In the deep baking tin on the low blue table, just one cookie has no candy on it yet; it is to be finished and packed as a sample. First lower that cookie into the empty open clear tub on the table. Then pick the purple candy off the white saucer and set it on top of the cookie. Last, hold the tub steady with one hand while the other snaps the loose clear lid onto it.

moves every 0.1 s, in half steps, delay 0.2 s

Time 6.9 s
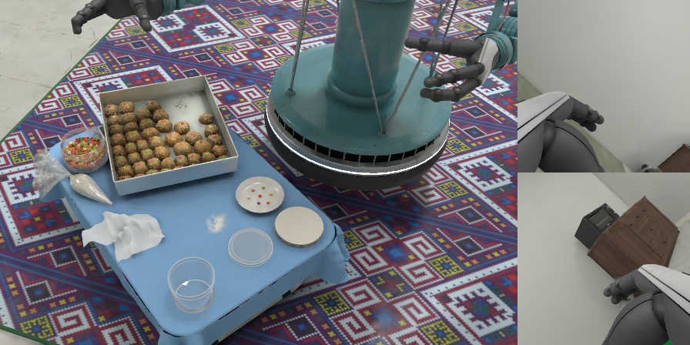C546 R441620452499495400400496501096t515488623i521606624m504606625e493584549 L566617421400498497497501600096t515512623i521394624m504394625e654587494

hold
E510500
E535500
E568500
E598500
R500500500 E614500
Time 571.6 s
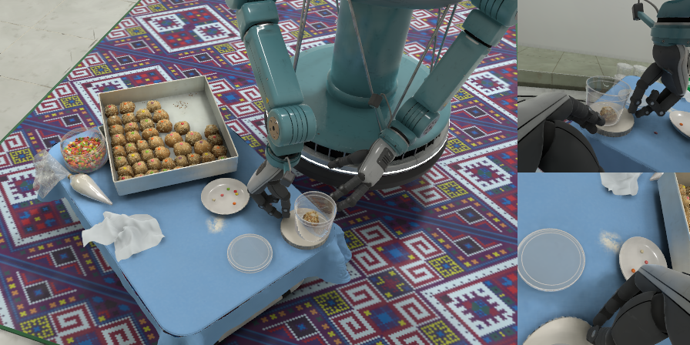C546 R516707421543589483417546532000t516538624i516556625m507543570e499614480 L544705440423564509512500599095t515508624i521398625m504398626e614613471

Ri500499500
hold
hold
R492496503501496502500
R485492506501492502500
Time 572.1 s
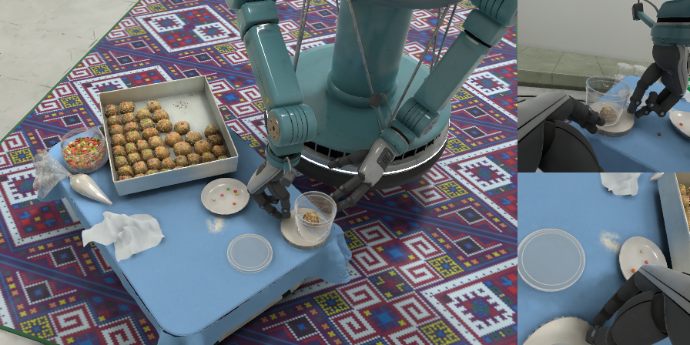C546 R516707421543589483417546532000t515537625i516556625m507543574e499614480 L544705440423564509512500599095t515508624i521398625m504398626e614613471

hold
hold
R500500500
Rt500496500i500505500
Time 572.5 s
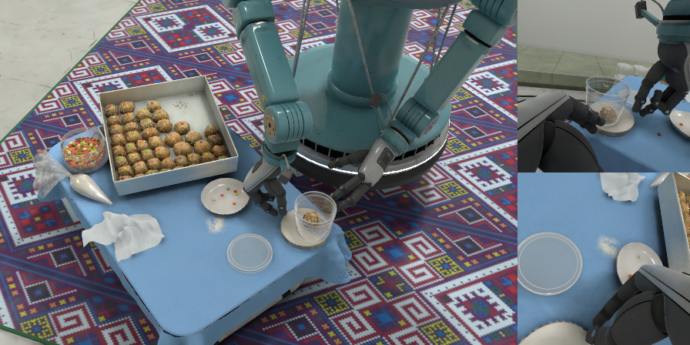C546 R514706422543589485416545529000t515537625i516556625m507543574e498614481 L544705440423564509512500599095t515508624i521398625m504398626e614613471

hold
hold
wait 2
Ri499500500
hold
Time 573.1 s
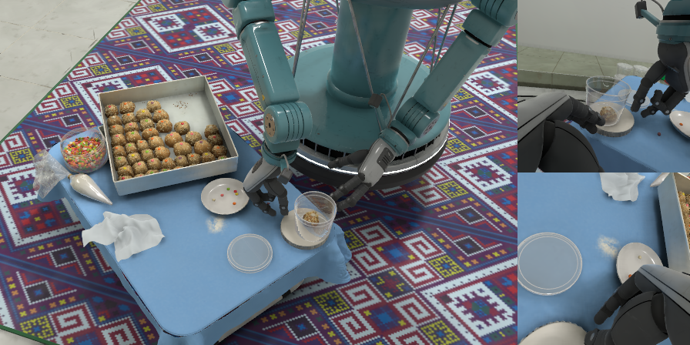C546 R514706422543589485416545529003t515533625i515560625m507543574e498614481 L544705440423564510512500599095t515508624i521398625m504398626e614613471

hold
R492496503501494502500
R482490506501486504500
R475486511499478506500
R475486511499472508500
R484490509497468510500
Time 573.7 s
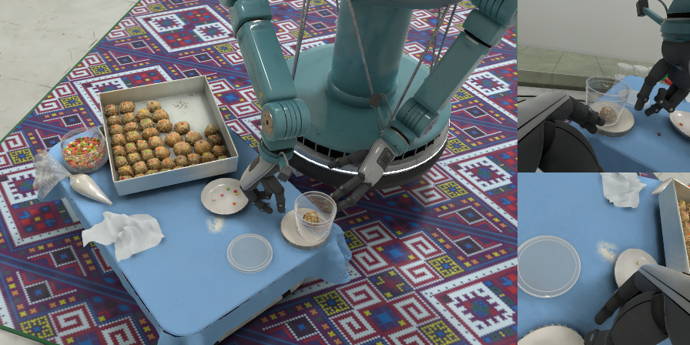C546 R511704423542590489412543521004t515533625i515560625m507543574e495614484 L544705440423564509512500599095t515508624i521398625m504398626e614613471

R494494505496468508500
R498498504494468509500
R500498503494466509500
R498500504495466511500
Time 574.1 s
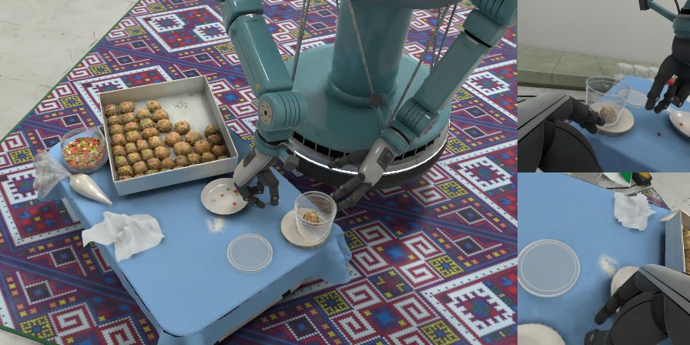C546 R509703424537593496407537499004t515533625i515560625m507543574e491614487 L544705440423564510512500599095t515508624i521398625m504398626e614613471

R500498503494468509500
R498498504494468509500e478498507
R499498506494466509500
R500498503494466509500
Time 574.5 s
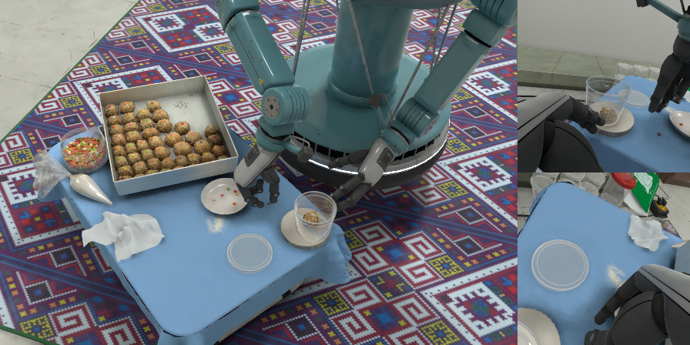C546 R508702426531595501408530475004t515533625i515560625m507543574e487614489 L544705440423564509512500599095t515508624i521398625m504398626e614613471

R501498504494468509500
R498498504494468509500
R501498504494468509500
R499500506494468509500
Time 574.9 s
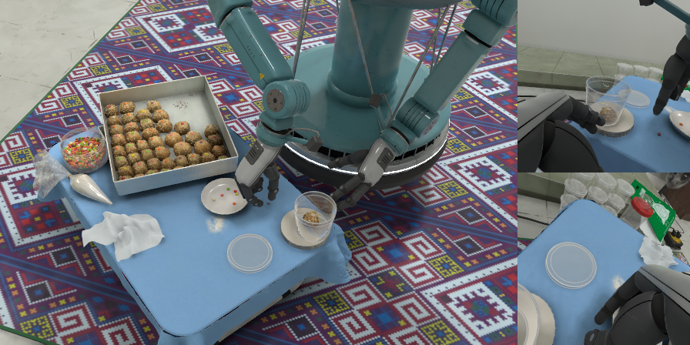C546 R508702426524597503415522452004t515533625i515560625m507543574e483613490 L544705440423564509512500599095t515508624i521398625m504398626e614613471

R499500506494466509500
R500498503494466509500
R500498503494468509500e476494501
R498498504494468509500
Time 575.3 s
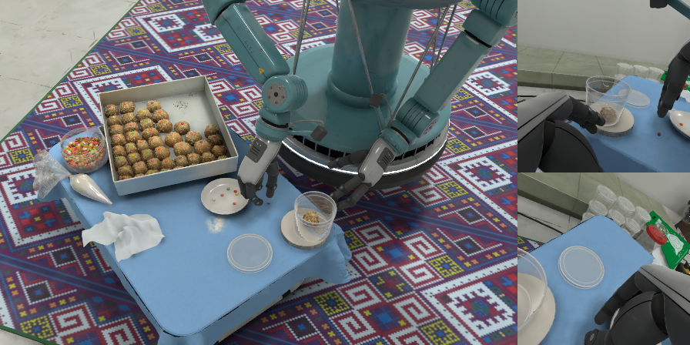C546 R507702427516599504429514432004t515533625i515560625m507543574e480612492 L544705440423564509512500599095t515508624i521398625m504398626e614613471

R499498506494466509500
R499498506494468509500
R501498504496468508500
R499498506494466509500
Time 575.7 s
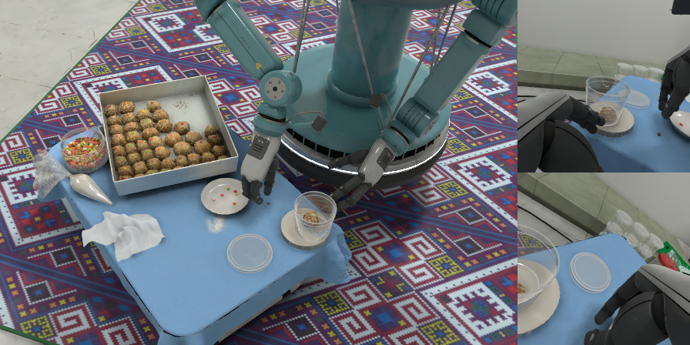C546 R507702428508600503446507416004t515533625i515560625m507543574e475611493 L544705440423564509512500599095t515508624i521398625m504398626e614613471

R498498504494466509500
R499500506494468509500
R501500504496470508500
R499500506498476507500e484492495
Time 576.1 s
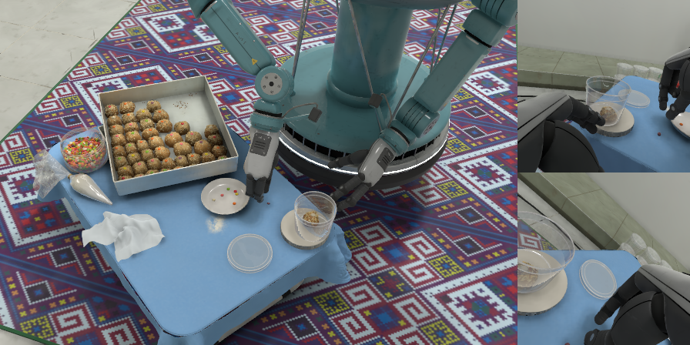C546 R506701429501600500468500405004t515533625i515560625m507543574e471610493 L544705440423564510512500599095t515508624i521398625m504398626e614613471

R500498503496484505500
R500498500497492502500
hold
hold
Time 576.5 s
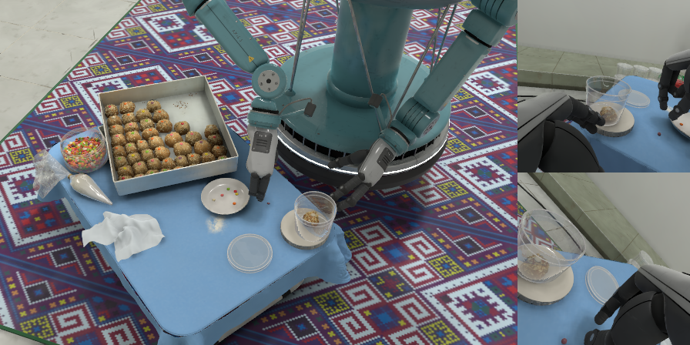C546 R506701430497600497481497402004t515533625i515560625m507543574e469608493 L544705440423564510512500599095t515508624i521398625m504398626e614613471

R500500500
hold
Rt499495501i499507502
Rt499482502i499521502
Rt500466501i499536500
Rt501461498i500538497
Rt501470496
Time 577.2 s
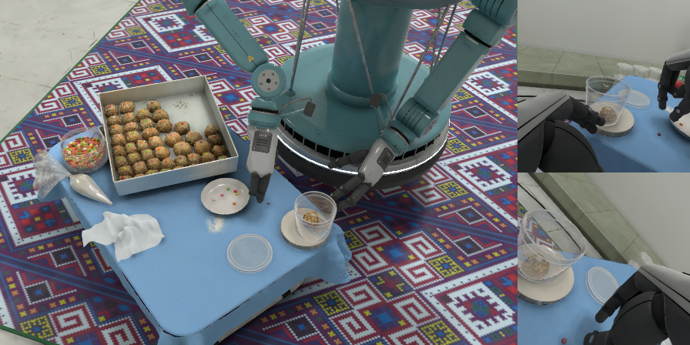C546 R506701430497600497481497402019t514524626i515573628m507543574e469608493 L544705440423564509512500599095t515508624i521398625m504398626e614613471

hold
Ri501504499
hold
hold
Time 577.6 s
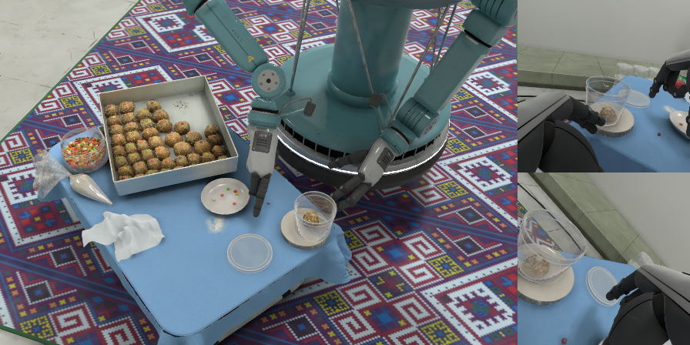C546 R506701430497600497481497402070t515489624i515605624m507543574e469608493 L544705440423564509512500599095t515508624i521398625m504398626e614613471

R500502500t500509501i500491502
Rt500514502i500488502
R501504502t500515499i500489501
R502504503t500512494i500489496
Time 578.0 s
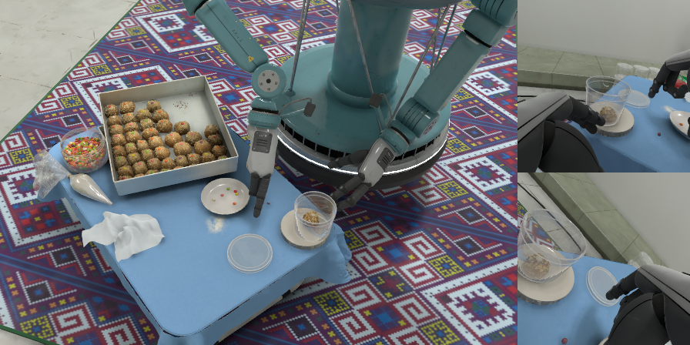C546 R506701430497600497481497402060t516495624i515598626m507543574e469608493 L544705440423564509512500599095t515508624i521398625m504398626e614613471

R504506505t500511488i500489490
R504508505t500511484i500488484
R504508505t501510487i501490485
R505508506t501512492i501490491
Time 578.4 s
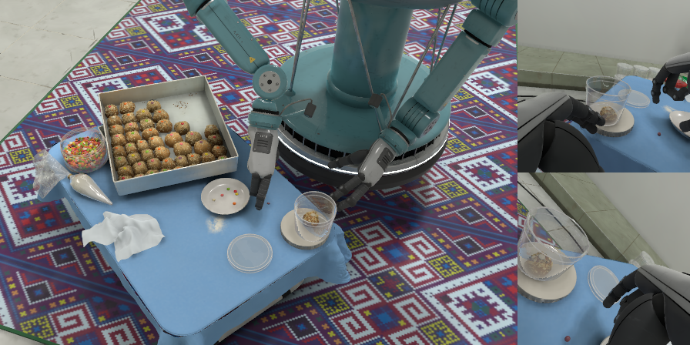C546 R507703431497600497481497402036t516512614i516582616m507543574e470609493 L544705440423564509512500599095t515508624i521398625m504398626e614613471

R503508508t501510497i501490497
R503510508t501511499i501489500
R504508505502498499500t501508500i502488500
R504508505i501490500
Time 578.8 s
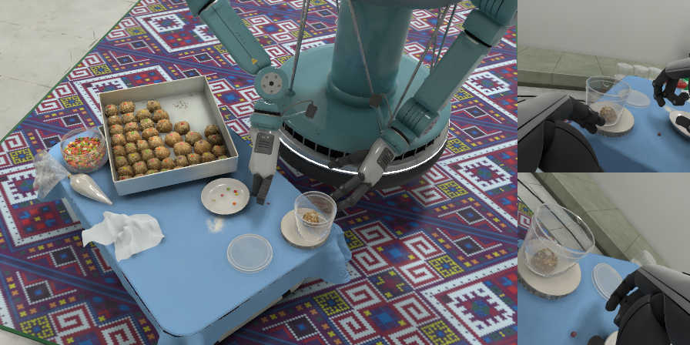C546 R508704432497600497481497402018t517524607i517570608m507543574e471609493 L544705440423564509512500599095t515508624i521398625m504398626e614613471

R501506504t500503500i500495500
R504506505t500505500i500497500
R502504503t500499499i501497499
Rt500504497i502490496m500500498
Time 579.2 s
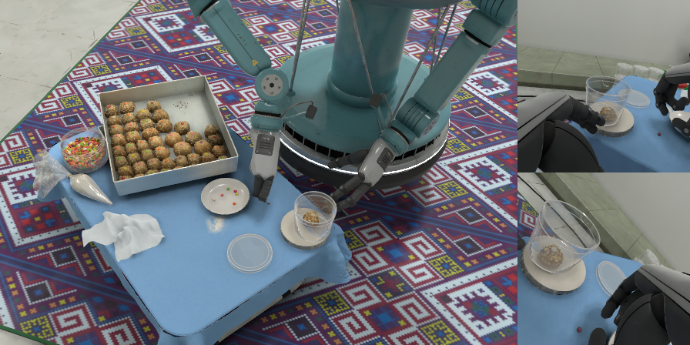C546 R508706433497600498481498402007t517531607i518561608m507543574e472610494 L544705440423564509512500599095t515508624i521398625m504398626e614613471

R500502500t500501500i500499500m500500501
Rt500503501
R500504500t501503499i500501500m500500501
R500506500t500501501i499502501
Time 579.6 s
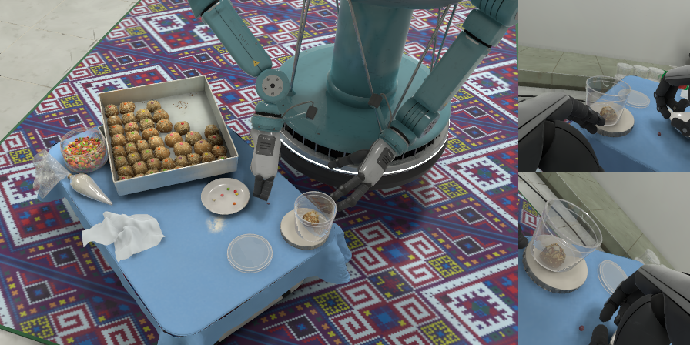C546 R508706433497600498481498402002t518533606i519557607m507543574e473610494 L544705440423564509512500599095t515508624i521398625m504398626e614613471

R500508500
R500508500
R500508500i500501500
R500508500
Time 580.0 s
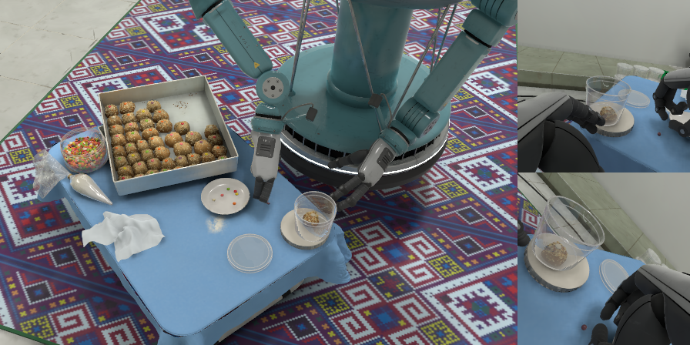C546 R508708433497600498481498402002t518534607i518559608m507543574e474610493 L544705440423564509512500599095t515508624i521398625m504398626e614613471

R500510500
R500510500t500500499
R500508500
R500508500
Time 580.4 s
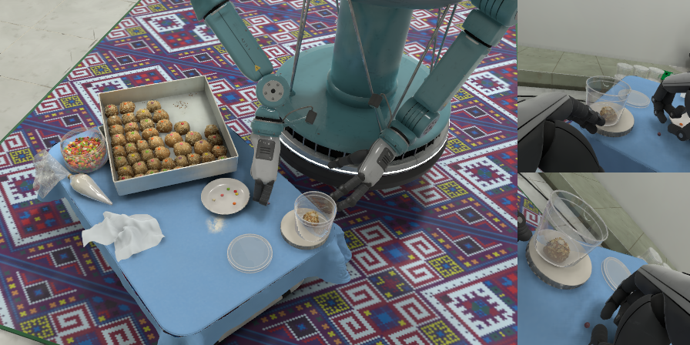C546 R508710433497600498481498402002t518534607i518559608m507543574e475611493 L544705440423564509512500599095t515508624i521398625m504398626e614613471

R500508500
R500506500
R500504500
R500504500
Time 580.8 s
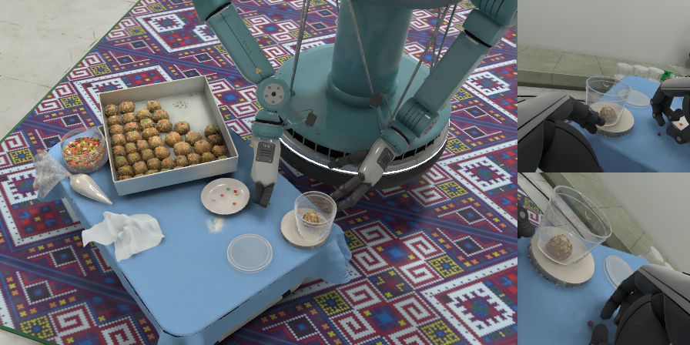C546 R508711433497600498481498402002t518534606i518559608m507543574e476611492 L544705440423564509512500599095t515508624i521398625m504398626e614613471

hold
hold
hold
R505502504500502500500
R509504509
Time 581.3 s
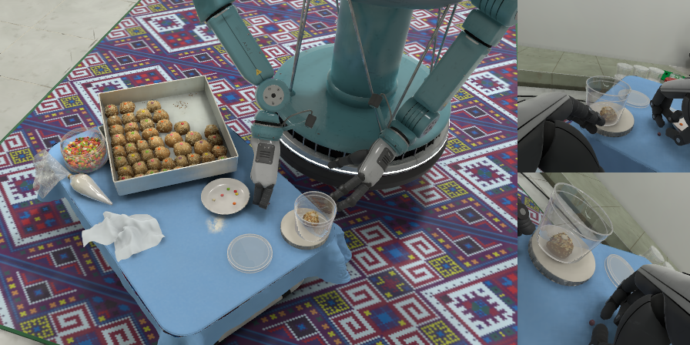C546 R508712433497600498481498402002t518534606i518559608m507543574e477611492 L544705440423564509512500599095t515508624i521398625m504398626e614613471

R510506510
R505508506500500503500
hold
R500504500500500500500
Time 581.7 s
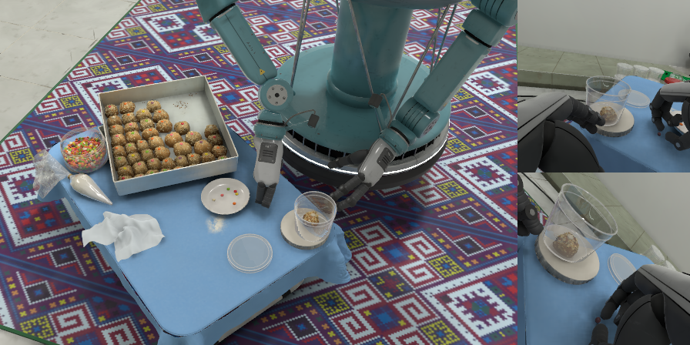C546 R510713435497600498481497402002t518534606i518559608m507543574e479612492 L544705440423564509512500599095t515508624i521398625m504398626e614613471

hold
R499502498
R499502498
R499502498
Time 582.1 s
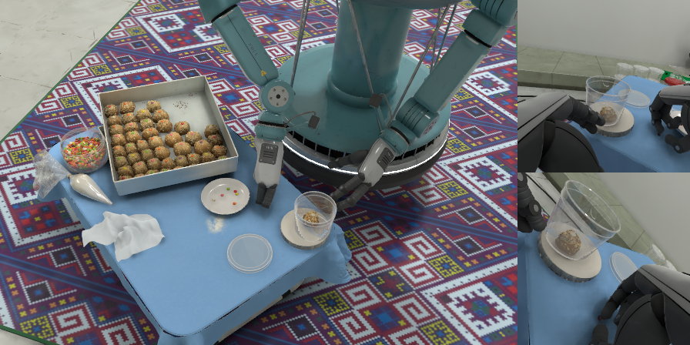C546 R510714435497600498481497402002t518534606i518559608m507543574e479612492 L544705440423564509512500599095t515508624i521398625m504398626e614613471

R499502498
R497502500
R497502500
hold
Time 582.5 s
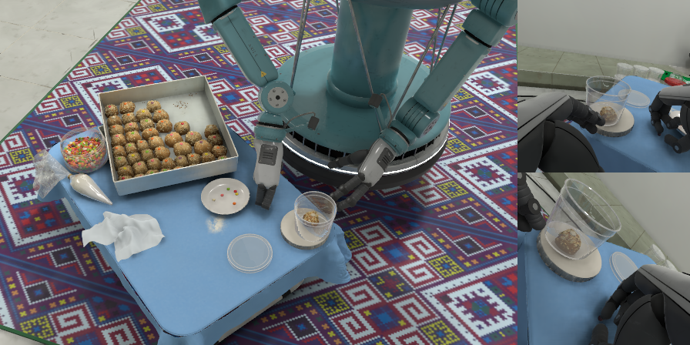C546 R510714435497600498481497402002t518534606i518559608m507543574e480612492 L544705440423564509512500599095t515508624i521398625m504398626e614613471

hold
hold
Ri500501501
hold
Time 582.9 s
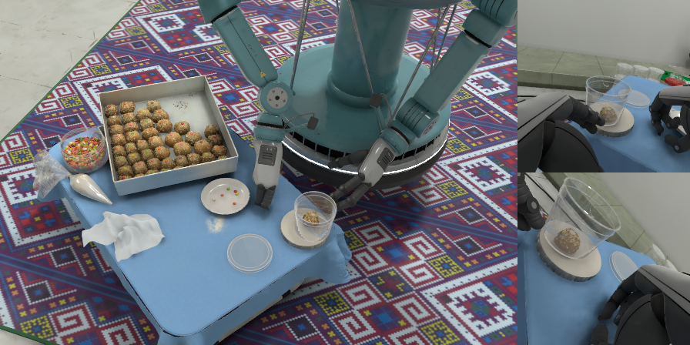C546 R509714435497600498481497402002t518534606i518559607m507543574e480612492 L544705440423564509512500599095t515508624i521398625m504398626e614613471

Ri499501501
hold
hold
R500500500
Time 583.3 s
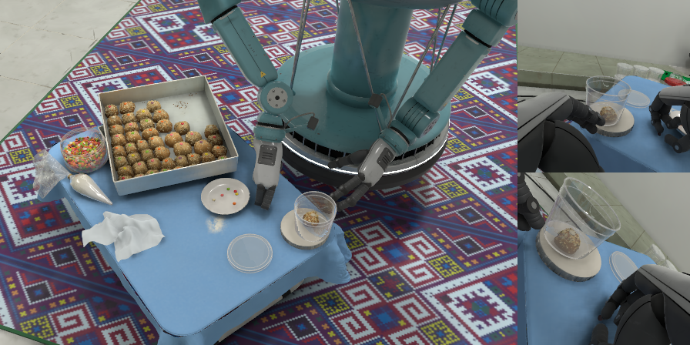C546 R509714435497600498481497402002t518534606i518559608m507543574e480612492 L544705440423564509512500599095t515508624i521398625m504398626e614613471

R500496500
R499494498i499501501
R498492497i500501500
R495490494i500500499e486496495
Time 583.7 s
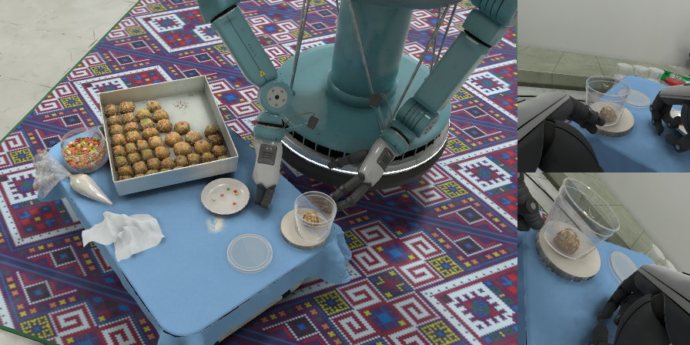C546 R509713435497600498480497402003t518534606i518560608m507543574e479612492 L544705440423564509512500599095t515508624i521398625m504398626e614613471

R494492492
hold
R499498498
hold
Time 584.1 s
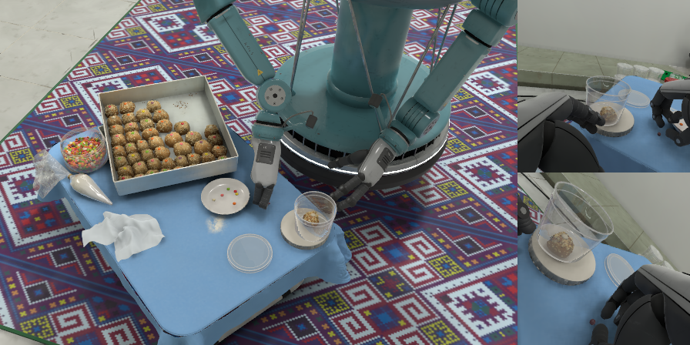C546 R508712433497600498481497402003t518534606i518560607m507543574e477611491 L544705440423564509512500599095t515508624i521398625m504398626e614613471

hold
hold
R506504505499500498500
R511506509
R511508509
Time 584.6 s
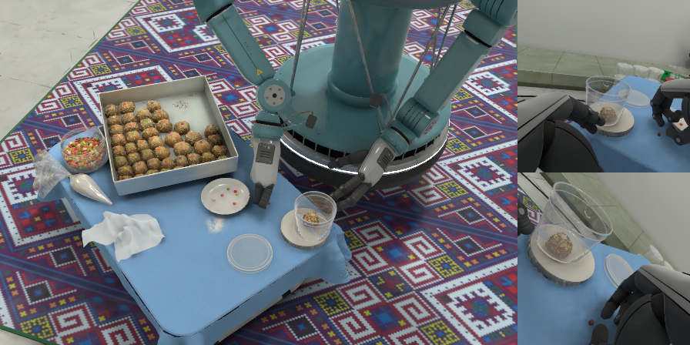C546 R509712434497600498481497402003t518534606i518560607m507543574e477611492 L544705440423564509512500599095t515508624i521398625m504398626e614613471

R506508508
R502506506
R501506502
hold
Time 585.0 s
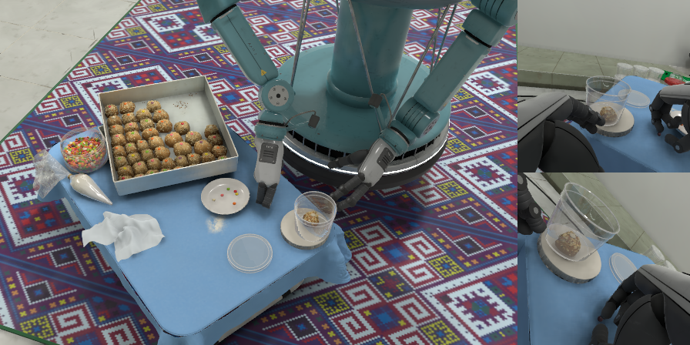C546 R510714435497600497480497402003t518534606i518560607m507543574e479612492 L544705440423564509512500599095t515508624i521398625m504398626e614613471

R500504497
hold
Ri500500501
R497500500
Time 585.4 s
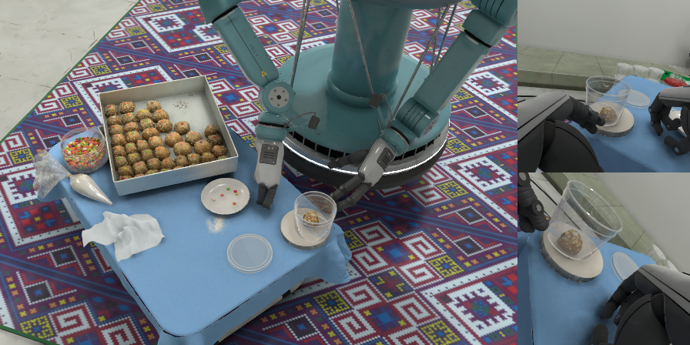C546 R510714435497600497481497402002t518534606i518560607m507543574e480612492 L544705440423564509512500599095t515508624i521398625m504398626e614613471

hold
R496502498
R496502498
R496502498
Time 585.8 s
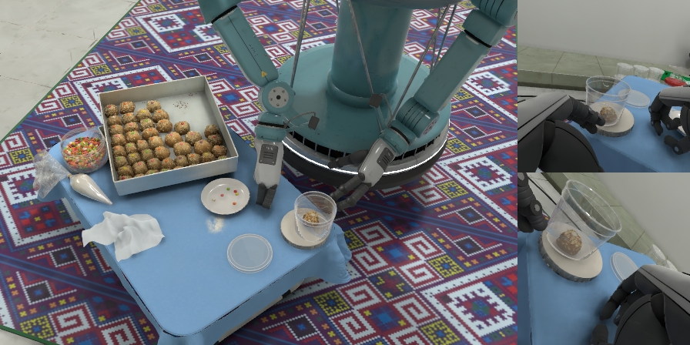C546 R510714435497600497481497402002t518534606i518559607m507543574e480612492 L544705440423564509512500599095t515508624i521398625m504398626e614613471

hold
R497502500
hold
Ri499501501
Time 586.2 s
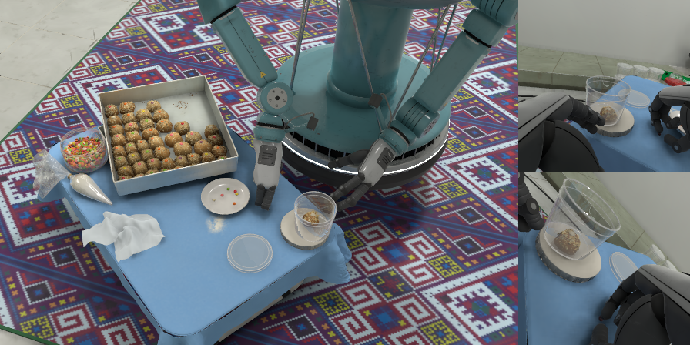C546 R509714434497600497481497402002t518534606i518559607m507543574e479612491 L544705440423564509512500599095t515508624i521398625m504398626e614613471

hold
hold
R501500502
R500496500501498502500i499502502
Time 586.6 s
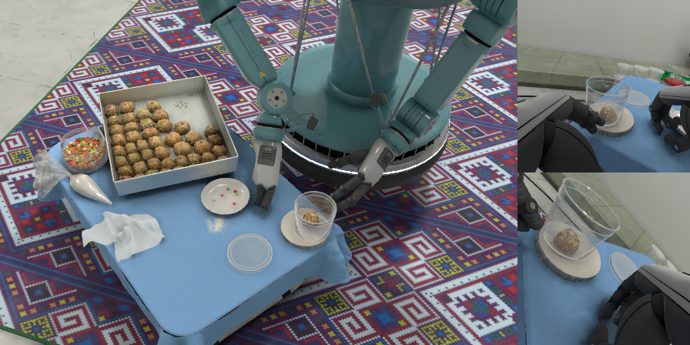C546 R509714434497600497481497402002t518534606i518559607m507543574e479612491 L544705440423564509512500599095t515508624i521398625m504398626e614613471

R499494498
R499492496
R495490494i500499499
R491492491
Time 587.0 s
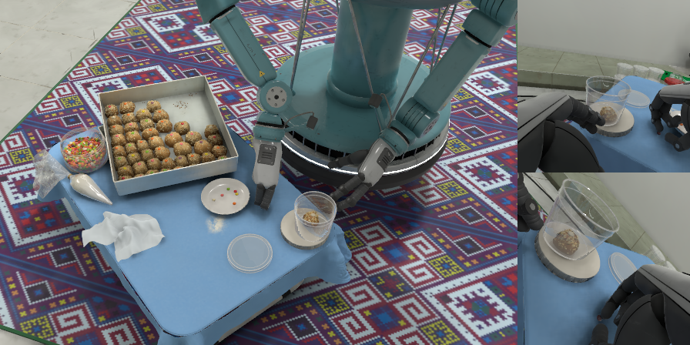C546 R509713434497600498481497402003t518534606i518561609m507543574e478612492 L544705440423564509512500599095t515508624i521398625m504398626e614613471

R494496495
R499498498
hold
R500500500
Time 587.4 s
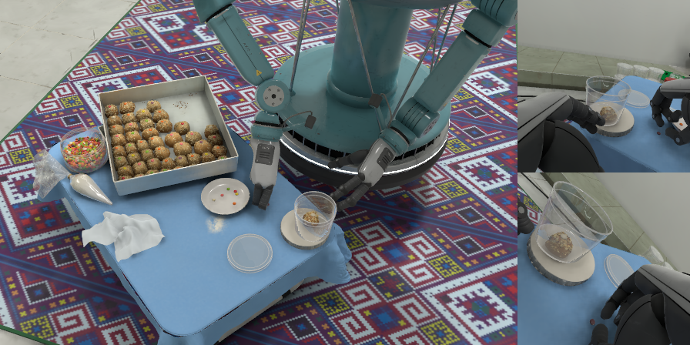C546 R508712433497600498481497402003t518534606i518560608m507543574e477611491 L544705440423564509512500599095t515508624i521398625m504398626e614613471

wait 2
R504502492500502500500
R508506487
R506508491
R503510498
R500510500
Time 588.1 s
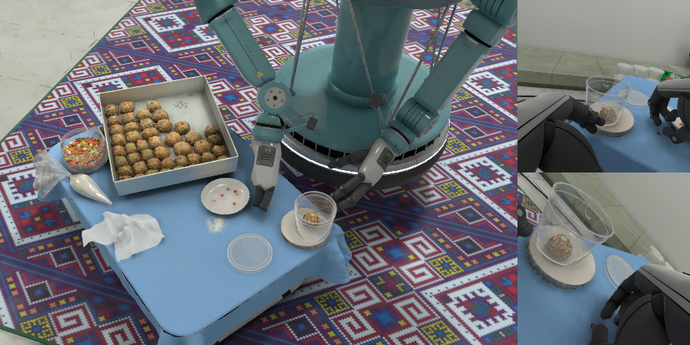C546 R509713431497600498481497402003t518534606i518560608m507543574e479612490 L544705440423564510512500599095t515508624i521398625m504398626e614613471

R499508498
R499506498
hold
hold
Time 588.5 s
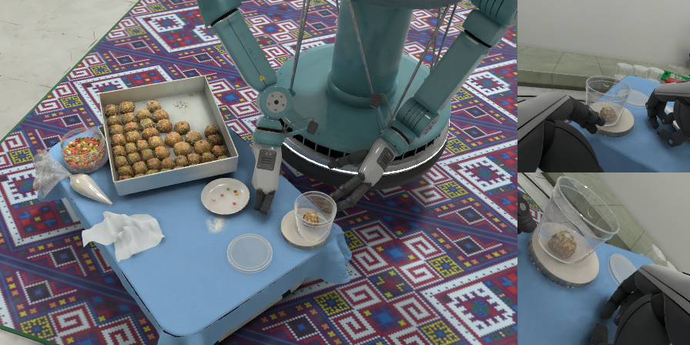C546 R509715431497600498481497402003t518534606i518560608m507543574e480612489 L544705440423564509512500599095t515508624i521398625m504398626e614613471

hold
hold
R501504502
R501506502
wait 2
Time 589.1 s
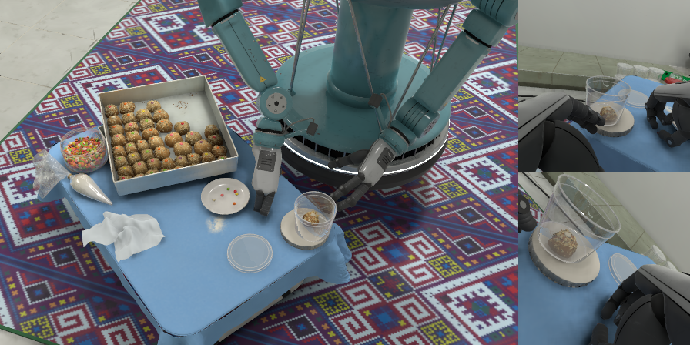C546 R509715431497600498481497402003t518534606i518560608m507543574e481612489 L544705440423564509512500599095t515508624i521398625m504398626e614613471

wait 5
R501504502
hold
hold
Rt500500501
hold
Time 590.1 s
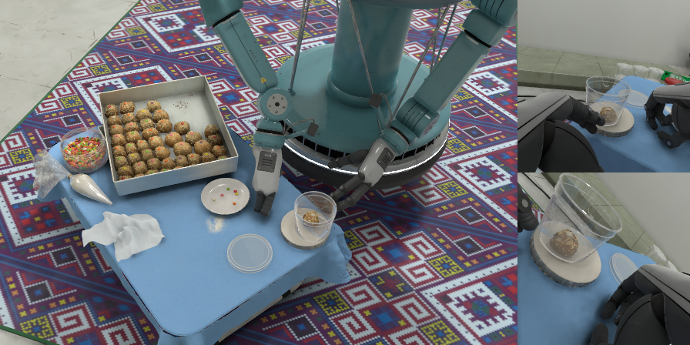C546 R509715431497600498481497402002t517534606i518559608m507543574e481612489 L544705440423564509512500599095t515508624i521398625m504398626e614613471

hold
hold
R498502501
hold
R498500501t501500501i500501501
hold
R498502501
hold
R498504501
hold
Rt500499500
hold
hold
R498504501i499500501
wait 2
Rt500504500i501495500
hold
